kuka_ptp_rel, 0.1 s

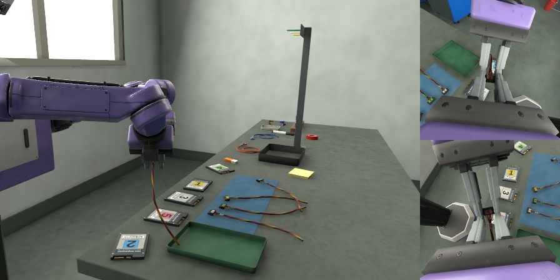R joints 118 11 58 57 17 -93 124, 565 26 166, -26 62 -74, 92 39 0, 23. L joints 110 48 82 101 106 56 -36, 555 49 180, 28 -71 -65, -93 -37 0, 23. Torso joints 544. Camera 915 -652 409, -28 93 -24, 95 30 3

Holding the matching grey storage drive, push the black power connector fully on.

R: GRIP(0.0)
L: PTP_REL {A1 0.02, A2 -0.03, A3 0.03, A4 -0.06, A5 0.05, A6 0.09, A7 -0.06}
L: GRIP(0.0)
